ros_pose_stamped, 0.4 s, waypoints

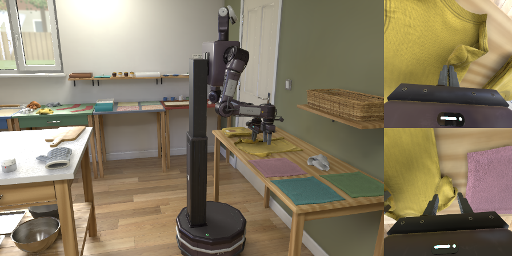R 312 -180 98, 0 0 -100, 0 -100 0, 45. L 313 20 50, 0 20 -98, -32 93 19, 3. Base. Camera -531 -1784 676, 20 94 -27, 98 -21 0
right_pose: {position: {x: 0.3124, y: -0.1798, z: 0.0978}, orientation: {x: -1.000, y: -0.002, z: -0.002, w: 0.002}}
right_gripper: {position: 0.0454}
left_pose: {position: {x: 0.3130, y: 0.0201, z: 0.0496}, orientation: {x: -0.162, y: 0.982, z: 0.097, w: 0.014}}
left_gripper: {position: 0.0030}
base: {forward: 0.0000, left: 0.0000, turn_left: 0.000}

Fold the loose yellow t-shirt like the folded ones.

right_pose: {position: {x: 0.3123, y: -0.1799, z: 0.0977}, orientation: {x: -1.000, y: -0.002, z: -0.002, w: 0.002}}
left_pose: {position: {x: 0.3125, y: 0.0145, z: 0.0441}, orientation: {x: -0.174, y: 0.979, z: 0.100, w: 0.018}}
left_gripper: {position: 0.0000}
base: {forward: 0.0000, left: -0.0001, turn_left: 0.000}
